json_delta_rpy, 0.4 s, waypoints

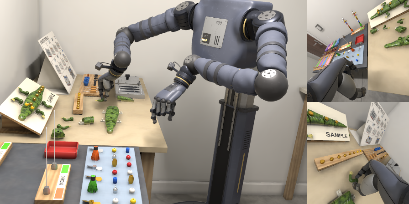R 421 -329 58, 0 0 -100, 5 -100 0, 3, tips 15 35 124, 16 60 125, 7 45 63, -10 41 56, -22 41 52. L 420 100 103, 0 0 -100, -100 0 0, 34, tips 15 -13 124, 15 -80 125, 6 -43 74, -10 -41 66, -21 -39 60. Base. Camera 1177 1020 527, -58 -76 -29, -81 59 9

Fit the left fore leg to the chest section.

{"right": {"position": {"x": 5.1, "y": 31.8, "z": 1.9}, "rotation": {"roll": 0.0, "pitch": 0.0, "yaw": 26.8}, "grip": 0.00, "thumb": {"thumb_x": 0.5, "thumb_y": 7.0, "thumb_z": -2.1}, "index": {"index_x": 0.8, "index_y": -7.3, "index_z": -2.4}, "middle": {"middle_x": -0.1, "middle_y": -0.5, "middle_z": 0.5}, "ring": {"ring_x": -1.0, "ring_y": 1.9, "ring_z": -0.8}, "little": {"little_x": 0.0, "little_y": 0.9, "little_z": -0.9}}, "left": {"position": {"x": 0.1, "y": -0.1, "z": -0.1}, "thumb": {"thumb_x": -0.3, "thumb_y": 0.3, "thumb_z": 0.0}, "index": {"index_x": -0.4, "index_y": -0.2, "index_z": -0.1}, "middle": {"middle_x": 0.0, "middle_y": -0.5, "middle_z": -0.5}, "ring": {"ring_x": 0.0, "ring_y": 0.0, "ring_z": -0.5}, "little": {"little_x": -0.4, "little_y": 0.4, "little_z": -0.5}}}
